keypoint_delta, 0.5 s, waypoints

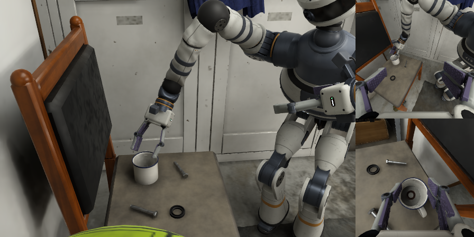R -107 592 825, -38 74 -55, -90 -15 40, 61. L 265 314 616, -45 48 75, 86 2 51, 120. Camera 1187, 0 50 87, 100 0 0

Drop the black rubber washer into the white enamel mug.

R535494444528499499519501475
